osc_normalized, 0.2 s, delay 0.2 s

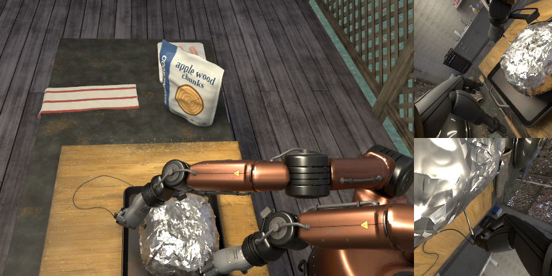R 728 -173 166, 64 -47 -61, 39 88 -27, 0, tips 12 36 104, 14 44 105, 5 38 54, -8 35 48. L 491 31 230, 0 0 -100, -100 0 0, 81, tips 13 10 103, 18 -89 104, 3 -89 105, -11 -90 102. Camera 650 413 1075, -15 -68 -72, -99 12 9

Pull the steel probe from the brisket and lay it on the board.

[0.004, -0.001, 0.001, -0.004, -0.004, 0.000, 1.00, 0.002, 0.025, -0.007, 0.001, -0.020, -0.009, 0.000, 0.002, -0.001, 0.000, 0.009, -0.010, -0.001, 0.000, 0.000, 0.000, 0.000, 0.000, -1.00, 0.000, 0.000, 0.000, 0.000, 0.000, 0.000, 0.000, 0.000, 0.000, 0.000, 0.000, 0.000]
